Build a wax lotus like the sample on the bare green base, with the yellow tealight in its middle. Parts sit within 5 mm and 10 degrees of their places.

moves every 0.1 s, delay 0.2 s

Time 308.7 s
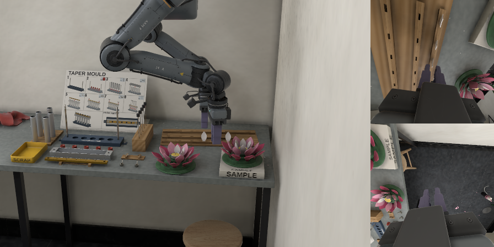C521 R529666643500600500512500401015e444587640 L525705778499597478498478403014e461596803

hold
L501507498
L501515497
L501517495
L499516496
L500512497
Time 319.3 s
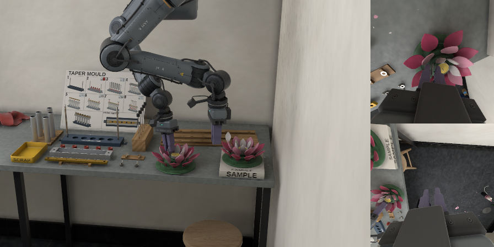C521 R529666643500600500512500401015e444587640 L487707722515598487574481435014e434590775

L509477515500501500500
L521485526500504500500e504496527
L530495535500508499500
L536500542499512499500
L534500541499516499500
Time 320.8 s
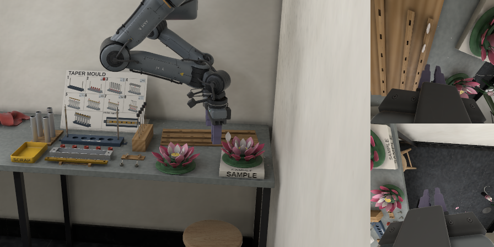C521 R529666643500600500512500401015e444587640 L534698773501597478503478403014e470594811

L509514509500504500500
L503513503
L500508500
hold
hold
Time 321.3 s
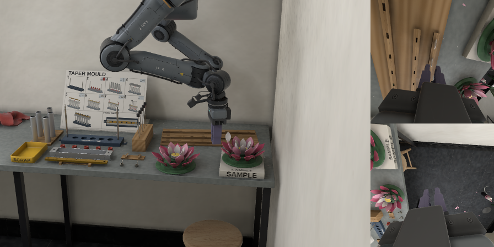C521 R529666643500600500512500401015e444587640 L539705777499597477498477403014e477596809

hold
L500508499
L501515498
L501517496
L500516497
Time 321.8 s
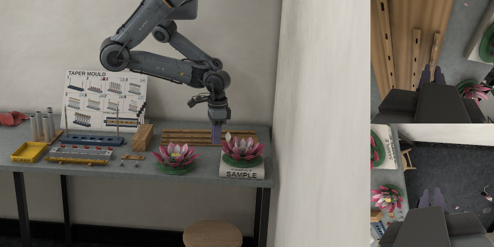C521 R529666643500600500512500401015e444587640 L539708777499597477498477403014e478597808

L500512497
L500508498
hold
L500501500
hold
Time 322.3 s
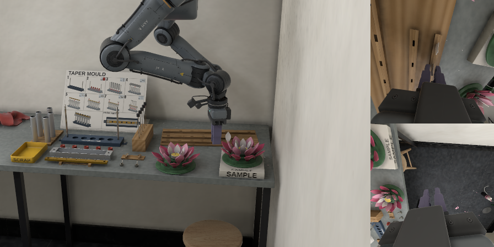C521 R529666643500600500512500401015e444587640 L539714776499597477498477403014e481599805

hold
L500500500500500500486
hold
hold
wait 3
L500499500
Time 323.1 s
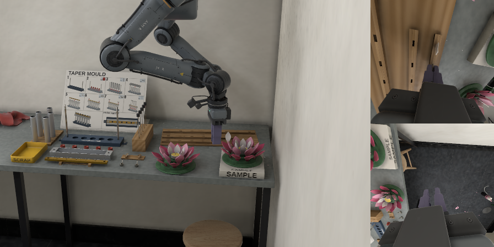C521 R529666643500600500512500401015e444587640 L539714776500597477498477403004e481599805

L500491500
L500482500
L499471500500499500500
L498463499500498500500
L491459492500494500500
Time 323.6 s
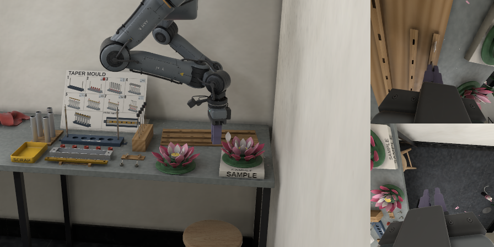C521 R529666643500600500512500401015e444587640 L539706776500598478499478403004e477597808

L482460483500487500500
L470474473500478500500
L463490466501471500500e451489487
L461499462502464500500
L462500463503458501500
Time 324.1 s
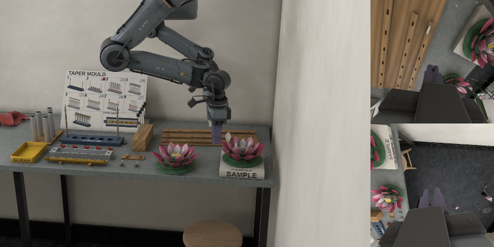C521 R529666643500600500512500401015e444587640 L527690765507598480529479407004e458591808

L464500465504457502500
L467500466505459503500e470495467
L470500465505460503500e482501467
L471500464505461503500e490507461
L470501461506463504500e495512453
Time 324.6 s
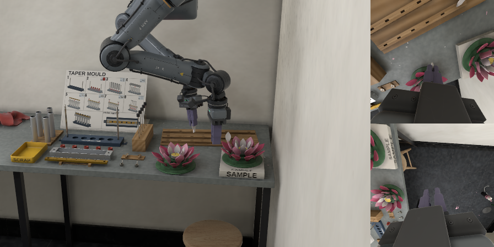C521 R529666643500600500512500401015e444587641 L509690745513599495587486453004e437588790

L470501457506464505500e499513445
L471500456505467505500e500509442
L474500458504472504500e500503445
L476500464503479503500e500499455
L479500471502485502500
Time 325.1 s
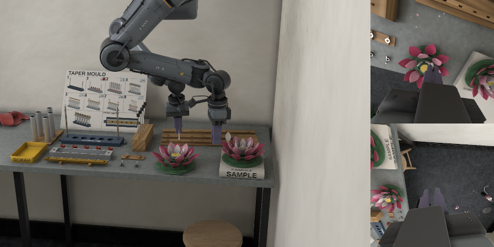C521 R529666643500600500512500401015e444587640 L493690723503600509599495514004e435592762

L484503480501490502500
L492508490500495501500
L498509497
L500505500
hold
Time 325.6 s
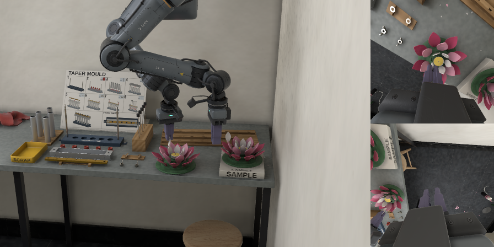C521 R529666643500600500512500401015e444587641 L486693713499599511595497531004e435591751

hold
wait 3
L501501501
hold
hold
hold
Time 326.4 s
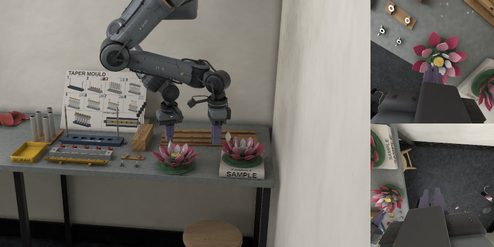C521 R529666643500600500512500401015e444587641 L486693714499599511595497530004e435591752

L500507499
L499514499
L500518499
L499519499
L499517499
L500513499
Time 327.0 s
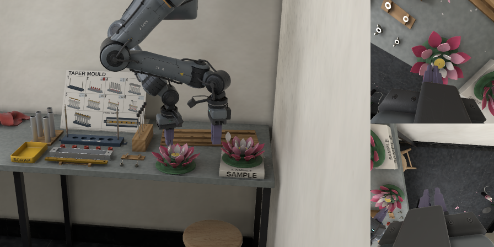C521 R529666643500600500512500401015e444587640 L486700713499599511595497531004e438592750

L501509500e505504501
L500506500
L499504500
L500502500
L501501500
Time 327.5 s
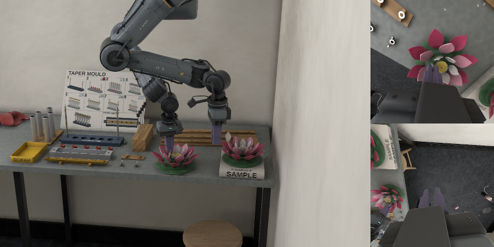C521 R529666643500600500512500401015e444587640 L486706713499599511595497530004e440594750

L502501500
hold
L503502501
L502502500
L502502499501500499500
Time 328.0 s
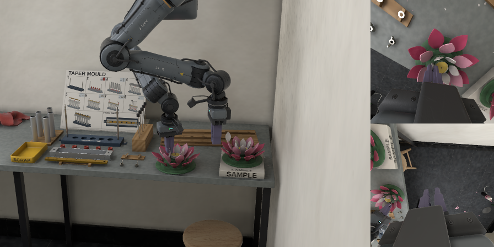C521 R529666643500600500512500401015e444587641 L486706713499599511595498530004e440594749

L502502498
L501502498
hold
hold
L499501500498500495500
L497502501496500491500
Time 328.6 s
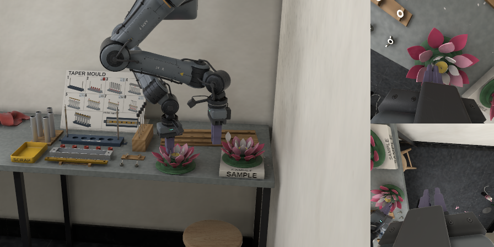C521 R529666643500600500512500401015e444587641 L486706713499599512595497530004e441594748

L497503501495500489500
L497503501496500490500
L497503500498500492500
L498503500500500495500
L499502500501500498500
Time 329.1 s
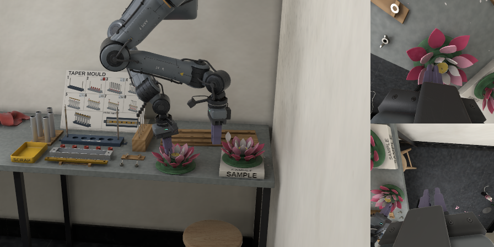C521 R529666643500600500512500401015e444587641 L485708713515599506594484531004e435591754

hold
hold
L500500500500500500510
hold
hold
hold
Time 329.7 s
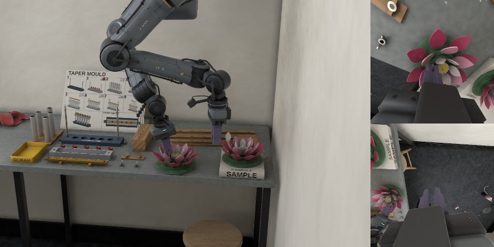C521 R529666643500600500512500401015e444587641 L485708713519598507593480531004e435591754

hold
hold
L499495500
L497487499
L499480501e491494507
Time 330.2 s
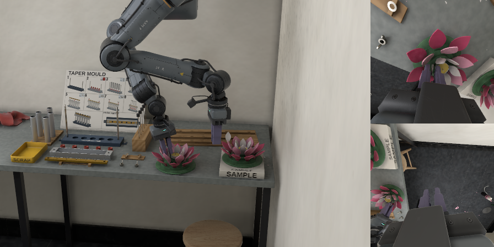C521 R529666643500600500512500401015e444587641 L485707713519598507593480531014e435591754

L504477506e491494512
L514481516500503500500
L526491527500507500500
L536498535500512500500
L538500537500518500500
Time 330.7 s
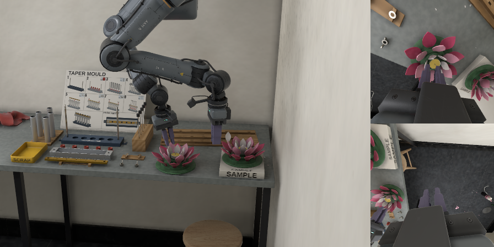C521 R529666643500600500512500401015e444587640 L490698720519598506594480526014e432589762

L537500536500524500500e516507546
L536500536499529499500e520505550
L537500536499534499500e522503551
L537500534499539499500e527502548
L537500533499542499500e532502544
